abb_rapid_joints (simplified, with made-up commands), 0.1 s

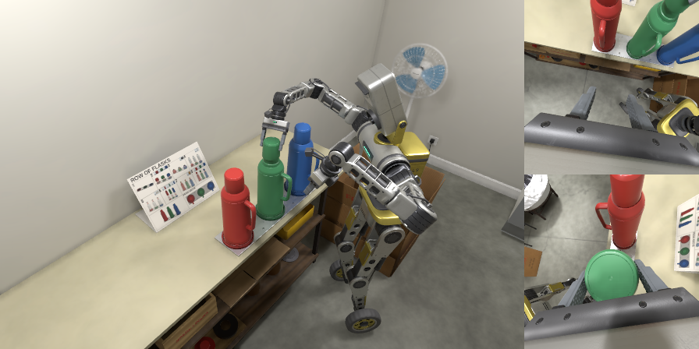R joints 114 47 -96 96 -66 68 -13, 504 -130 1202, 27 47 -84, 87 -49 0, 79. L joints 140 63 -105 104 -58 89 -6, 406 244 1279, 26 -32 -91, -77 -64 1, 55. Torso joints 482. Base. Camera 688 1136 2106, -9 -76 -64, -99 11 0
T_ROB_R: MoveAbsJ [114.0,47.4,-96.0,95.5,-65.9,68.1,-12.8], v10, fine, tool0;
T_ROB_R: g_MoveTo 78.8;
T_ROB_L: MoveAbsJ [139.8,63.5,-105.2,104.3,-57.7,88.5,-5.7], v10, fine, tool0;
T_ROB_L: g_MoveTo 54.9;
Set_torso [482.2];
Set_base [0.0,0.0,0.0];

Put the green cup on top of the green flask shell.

T_ROB_R: MoveAbsJ [113.6,47.6,-96.1,96.0,-66.2,67.5,-12.7], v30, fine, tool0;
T_ROB_R: g_MoveTo 69.0;
T_ROB_L: MoveAbsJ [139.8,63.5,-105.2,104.3,-57.6,88.5,-5.7], v10, fine, tool0;
Set_base [0.0,0.1,0.0];
